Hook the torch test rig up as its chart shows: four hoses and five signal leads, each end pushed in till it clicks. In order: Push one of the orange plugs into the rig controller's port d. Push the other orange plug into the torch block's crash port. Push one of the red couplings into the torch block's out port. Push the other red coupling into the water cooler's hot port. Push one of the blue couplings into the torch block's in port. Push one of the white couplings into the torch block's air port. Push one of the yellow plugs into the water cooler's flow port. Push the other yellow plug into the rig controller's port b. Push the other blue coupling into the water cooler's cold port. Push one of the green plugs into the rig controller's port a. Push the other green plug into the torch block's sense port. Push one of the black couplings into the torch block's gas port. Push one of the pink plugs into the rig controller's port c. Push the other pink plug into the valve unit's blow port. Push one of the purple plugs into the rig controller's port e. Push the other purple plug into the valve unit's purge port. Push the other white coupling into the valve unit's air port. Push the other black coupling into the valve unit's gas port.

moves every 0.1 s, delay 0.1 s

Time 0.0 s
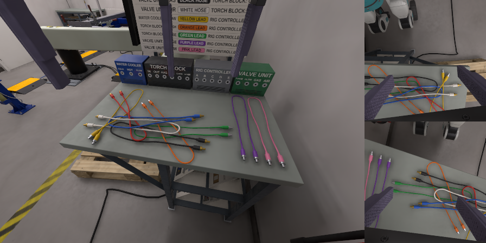C545 R510534319500600500400500501128e568480274 L431528298500600500400500501128e388479239 E501545

hold
R500497500 L500497500
R500490500e500491500 L500490500e500491500
R500482500e500482500 L500482500e500482500
R500477500e500478500 L500477500e501477500
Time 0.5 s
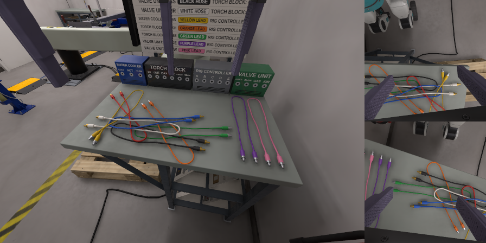C545 R510533319500600500400500501128e568480274 L431528298500600500400500501128e388479239 E501545

R500476500e499478500 L500476500e501478500
R500479500e500479500 L500478500e500479500
R500485500e502480500 L500486500e498481500
L500494500
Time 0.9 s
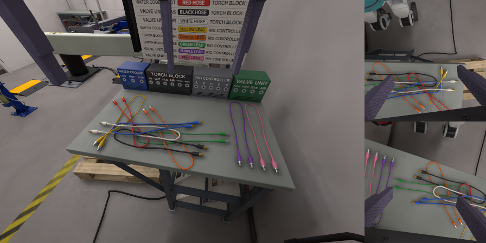C545 R510533319500600500400500501128e568480274 L431528298500600500400500501128e388479239 E501545

L500499500
hold
hold
hold
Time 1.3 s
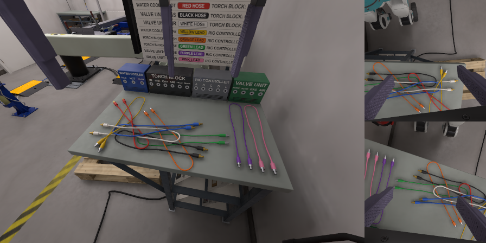C545 R510534319500600500400500502128e568480274 L431528298500600500400500501128e388479239 E501545

B500500501
B500500506
B500500515
B500500527
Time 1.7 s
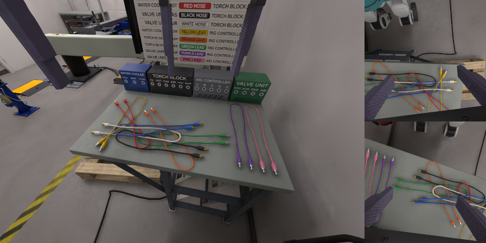C545 R510534319500600500400500501128e568480274 L431528298500600500400500501128e387479239 E501545

B500500537
R499500500 L499500499 B500500546
R499500500 B500500554
B500500562
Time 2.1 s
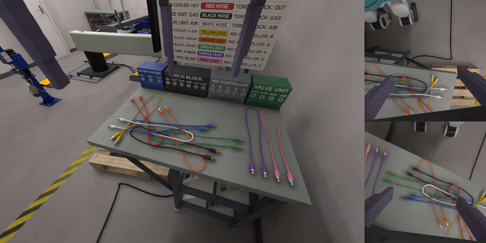C545 R510534319500600500400500501128e568480274 L431528297500600500400500501128e387479239 E501545

L499500500 B500500569
R499500500 B500500573
B500500576
B500500579
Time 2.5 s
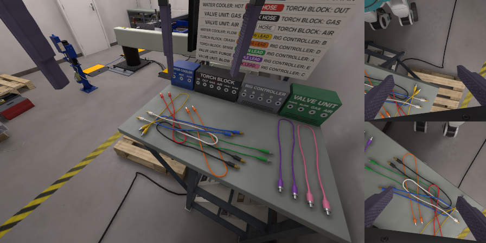C545 R509534319500600500400500501128e569480272 L431528297500600500400500501128e388479242 E501545

L500500499 B500500580
B500500579
B500500576
B500500572
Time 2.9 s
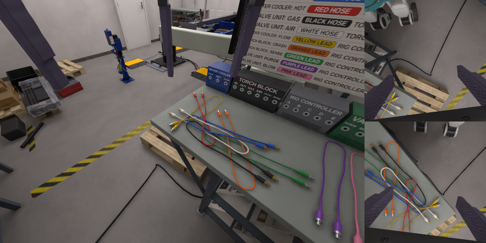C545 R509534319500600500400500501128e569480272 L431528297500600500400500501128e388479242 E501545

B500500567
B500500561
B500500554
B500500545
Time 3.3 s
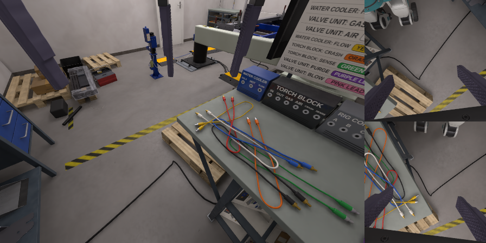C545 R509534319500600500400500501128e569480273 L431528297500600500400500501128e388479241 E501545

L501500501 B500500536
R501500500 B500500526
B500500515
R502499500 B502500505
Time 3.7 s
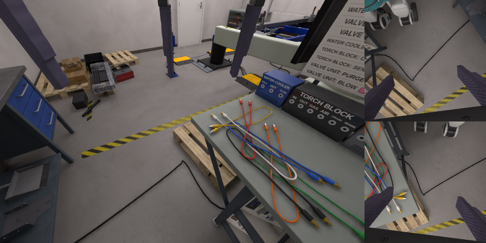C545 R509534319500600500400500501128e568480274 L431528297500600500400500501128e388479239 E501545

B510500500
L501500501 B523500500
B537500501
B548500501
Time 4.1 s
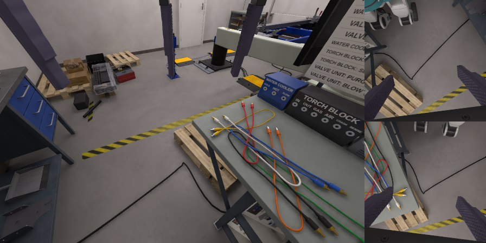C545 R510534319500600500400500501128e568480273 L431528298500600500400500501128e387479238 E501545

B556500501
B560500501
B560500501
B556500500
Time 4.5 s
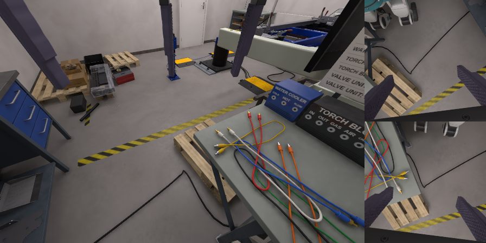C545 R510534319500600500400500502128e568480271 L431528298500600500400500501128e388479236 E501545

B548500500
B537500501
B524500501
B511500500
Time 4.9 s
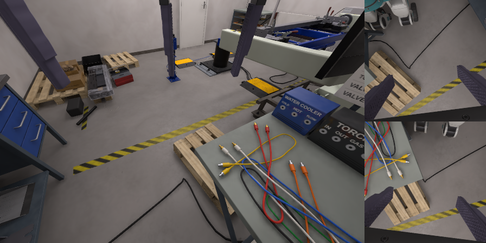C545 R510534319500600499400500501128e568480273 L431528297500600499400500501128e388479239 E501545

B502500495
B498500488
R500500499 B499500478
L501500501 B500500469
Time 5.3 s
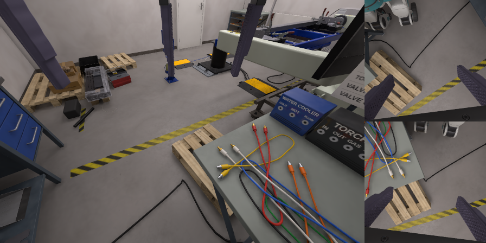C545 R510534319500600500400500501128e568480274 L431528298500600500400500501128e388479240 E501545

R501501501 B501500460
B501500452
L501500500 B501500444
R501500500 B500500438
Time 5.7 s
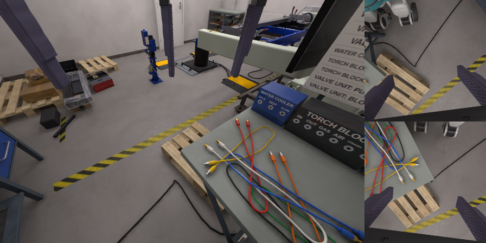C545 R510534319500600500400500502128e567480275 L431528298500600500400500501128e387479237 E501545

B500500432
B500500427
B500500424
B500500421
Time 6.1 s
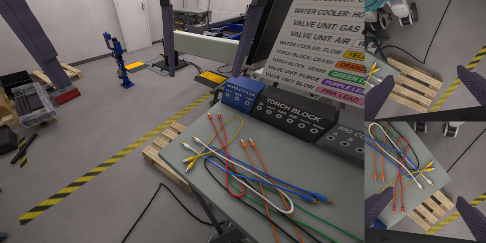C545 R510534319500600500400500502128e567480276 L431528298500600500400500501128e387479236 E501545

B500500419
B500500419
B500500420
B500500422
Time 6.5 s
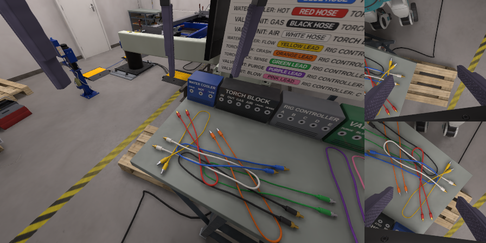C545 R510534319500600500400500502128e567480276 L431528298500600499400500501128e387479236 E501545

L500500500 B500500425
B500500429
B500500435
B500500441
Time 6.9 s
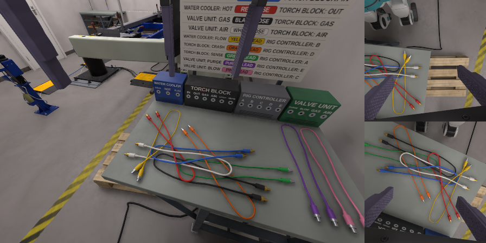C545 R510534319500600500400500501128e568480274 L431528298500600499400500501128e388479240 E501545

B500500447
B500500455
B500500464
R499499500 B500500473
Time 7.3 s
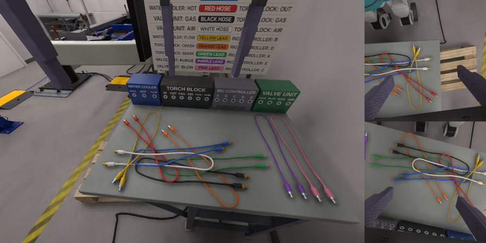C545 R510534319500600500400500501128e568480275 L431528298500600499400500501128e387479238 E501545

L499500499 B500500481
R499500500 B500500491
hold
R499500500 L499500500
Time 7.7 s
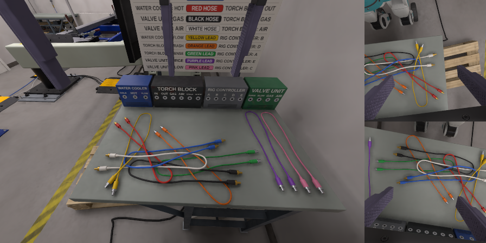C545 R510534319500600500400500501128e568480274 L431528298500600500400500501128e388479239 E501545

hold
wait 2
E499498
E495490
E491482
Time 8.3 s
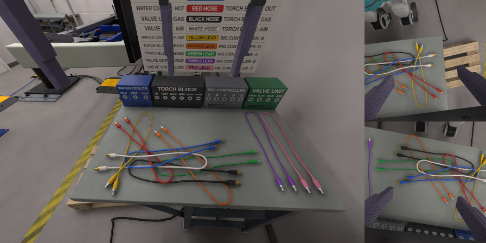C545 R510534319500600500400500501128e568480274 L431528298500600500400500501128e388479239 E501545

E491482
hold
hold
hold
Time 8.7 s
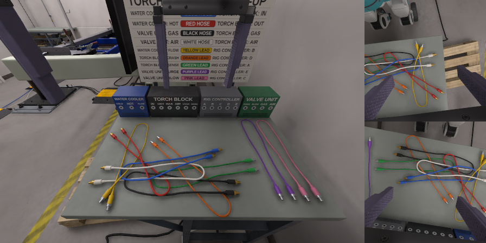C541 R507535319500600500400500498128e566482276 L429530295500600500400500498128e387481235 E499541

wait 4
L499500500
L497500500
L493500499501499500500
L489499498502498500500e497501491
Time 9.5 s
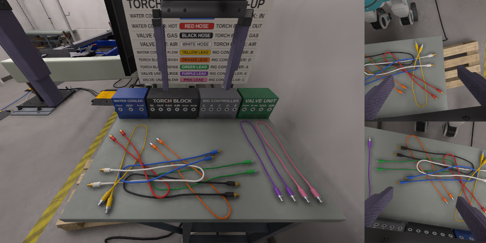C541 R506536319500600500400500498128e566482276 L428530294500600500400500498128e387481234 E498541

L485499497502498500500e497500487
L482499497502498501500e495502486
L478500496502498501500e493504484
L475501495503498500500e492506481
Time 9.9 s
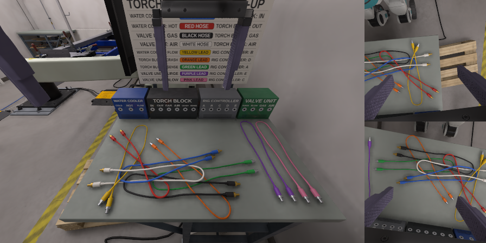C541 R506536319500600500400500498128e566482276 L422530293499600503400500495128e385482229 E498541

L473502493503497499500e490508478
L471503491503497499500e490509477
L470505490503498500500e490511476
L470508489503498499500e489515476
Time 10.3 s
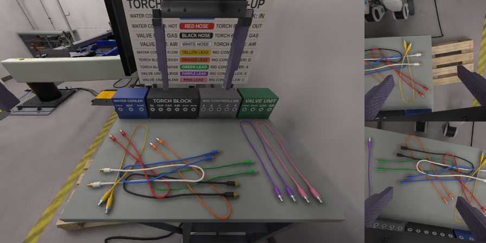C541 R506536319500600500400500498128e566482276 L409531290501600508400502490128e379487217 E498541

L470511488503499498500e488518477
L472513488502500498500e488520478
L474517488502501497500e488522479
L478520489502502497500e488524480
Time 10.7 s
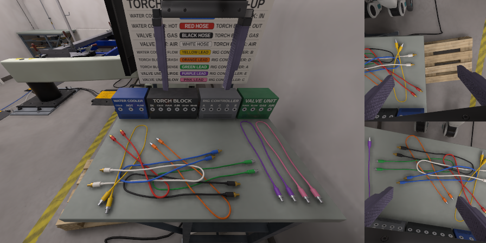C541 R506535319500600500400500498128e566482276 L396536285505599512401506490128e373496207 E498541

L482523490502503496500e488526483
L486525491502505496500e489528487
L491527494501507496500
L495528497501509496500e489530496
